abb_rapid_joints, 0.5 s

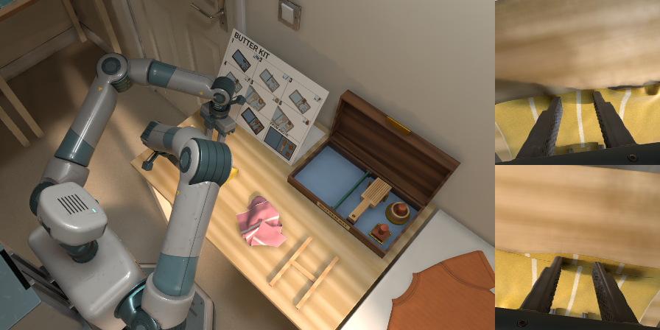R joints 137 -11 -117 108 -64 53 105, 465 141 16, 27 -2 -96, 5 100 0, 45. L joints 110 26 -107 89 -59 92 -124, 580 134 16, -26 2 -97, -6 -100 0, 46. Torso joints 453. Base. Camera 98 -557 1259, 36 38 -85, 71 -71 -2
T_ROB_R: MoveAbsJ [136.9,-10.7,-117.5,107.6,-64.4,53.2,104.5], vmax, fine, tool0;
T_ROB_R: g_MoveTo 45.4;
T_ROB_L: MoveAbsJ [110.4,26.3,-106.8,89.5,-59.3,91.7,-124.5], vmax, fine, tool0;
T_ROB_L: g_MoveTo 46.1;
Set_torso [452.6];
Set_base [0.0,0.0,0.0];

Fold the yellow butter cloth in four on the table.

T_ROB_R: MoveAbsJ [136.7,-10.8,-117.6,107.6,-64.6,53.0,104.6], vmax, fine, tool0;
T_ROB_R: g_MoveTo 39.6;
T_ROB_L: MoveAbsJ [110.1,26.3,-106.8,89.1,-59.2,91.8,-124.8], vmax, fine, tool0;
T_ROB_L: g_MoveTo 41.6;
Set_base [0.1,-0.1,0.0];
